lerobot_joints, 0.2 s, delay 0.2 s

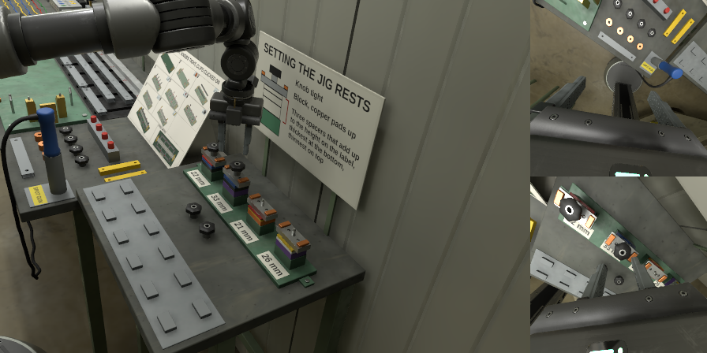R joints 105 39 -120 72 -74 17 91, 603 -417 162, 1 0 -100, 52 -85 0, 45. L joints 127 28 -88 136 -78 36 -157, 353 160 350, 0 0 -100, 0 -100 0, 110. Torso joints 788. Base. Camera -126 -1008 683, 70 48 -53, 61 -79 10
{"right_j1.pos": 104.5, "right_j2.pos": 39.2, "right_j3.pos": -119.6, "right_j4.pos": 72.0, "right_j5.pos": -73.6, "right_j6.pos": 16.9, "right_j7.pos": 91.0, "right_grip.pos": 41, "left_j1.pos": 126.7, "left_j2.pos": 27.5, "left_j3.pos": -88.2, "left_j4.pos": 136.1, "left_j5.pos": -77.6, "left_j6.pos": 35.7, "left_j7.pos": -156.8, "left_grip.pos": 100, "t1.pos": 788.5, "forward.pos": 0.0, "left.pos": 0.0, "turn_left.pos": 0.0}

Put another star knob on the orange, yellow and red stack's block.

{"right_j1.pos": 105.1, "right_j2.pos": 46.6, "right_j3.pos": -124.0, "right_j4.pos": 95.9, "right_j5.pos": -66.0, "right_j6.pos": 8.1, "right_j7.pos": 63.4, "right_grip.pos": 41, "left_j1.pos": 126.8, "left_j2.pos": 27.7, "left_j3.pos": -88.3, "left_j4.pos": 136.0, "left_j5.pos": -77.7, "left_j6.pos": 35.9, "left_j7.pos": -157.1, "left_grip.pos": 100, "t1.pos": 786.9, "forward.pos": 0.0, "left.pos": 0.0, "turn_left.pos": 0.0}
